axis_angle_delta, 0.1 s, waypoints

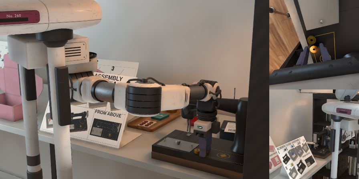R 611 -234 921, 0 0 -100, 90 44 0, 35. Base. Camera -306 -1258 1505, 50 82 -26, 85 -52 0

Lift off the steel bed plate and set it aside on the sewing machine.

position: -0.2 0.8 2.2; rotation: -0.25 -0.16 0.95 0.4
base: 0.0 0.0 0.0
